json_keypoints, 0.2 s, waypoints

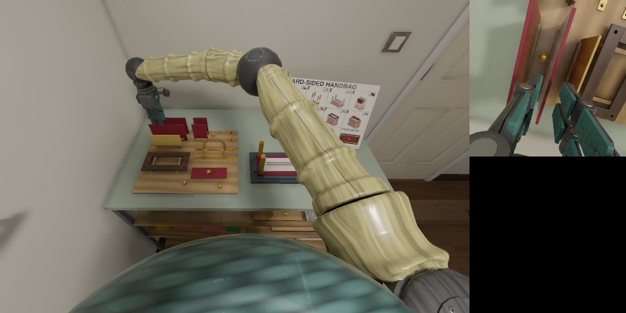R 870 216 151, 0 0 -100, -98 17 0, 26. Base. Head -10 51. Camera 125 -13 731, 62 -11 -78, -17 -99 0
{"arm": {"points": [869.6, 216.5, 270.5, 892.3, 212.1, 150.5, 847.1, 220.1, 150.5]}, "base": [0.0, 0.0, 0.000], "head": [-0.173, 0.889]}

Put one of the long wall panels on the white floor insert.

{"arm": {"points": [865.3, 190.8, 228.5, 887.8, 186.5, 108.5, 842.6, 194.5, 108.5]}, "base": [0.4, 0.0, 0.000], "head": [-0.168, 0.888]}
